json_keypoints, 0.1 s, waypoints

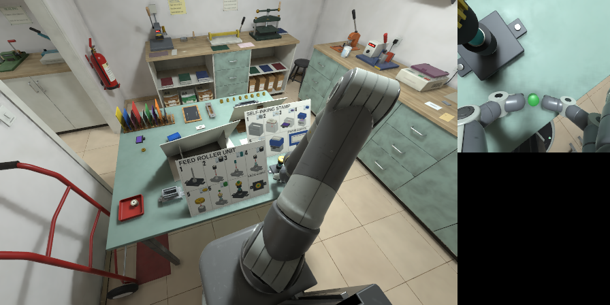R 368 -346 13, 14 -25 -96, -66 -74 9, 24, tips 0 -25 157, 30 122 160, 0 22 160, -30 124 157. Base. Head -20 50. Camera 13 130 865, 60 -22 -77, -34 -94 0
{"arm": {"points": [350.3, -316.5, 127.9, 382.1, -330.3, 11.0, 353.2, -362.6, 15.1], "thumb": [0.0, -24.9, 157.5], "index": [30.3, 121.5, 159.8], "middle": [0.0, 22.0, 159.6], "ring": [-30.3, 124.0, 157.4]}, "base": [0.0, 0.0, 0.000], "head": [-0.349, 0.871]}

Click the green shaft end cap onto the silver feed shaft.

{"arm": {"points": [350.7, -316.9, 122.8, 381.6, -331.3, 5.9, 354.3, -361.8, 9.7], "thumb": [0.0, -24.2, 157.5], "index": [30.3, 122.6, 158.5], "middle": [0.0, 21.3, 159.2], "ring": [-30.3, 121.2, 159.3]}, "head": [-0.337, 0.874]}
